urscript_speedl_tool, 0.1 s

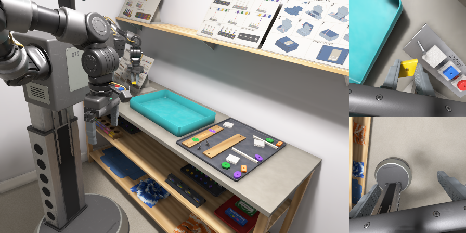R -178 384 645, 0 100 0, -30 0 -96, 110. L -234 585 1688, 0 100 0, -89 0 45, 28. Base. Camera 733, 4 44 90, 100 -9 0

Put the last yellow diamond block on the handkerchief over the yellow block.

speedl(in_tool([0.000, 0.000, 0.000, 0.00, 0.00, 0.00]), a=5) # right
rq_move(0) # right
speedl(in_tool([0.000, 0.000, 0.000, 0.00, 0.00, 0.00]), a=5) # left
rq_move(206) # left
set_base([-0.145, -0.001, 0.14])
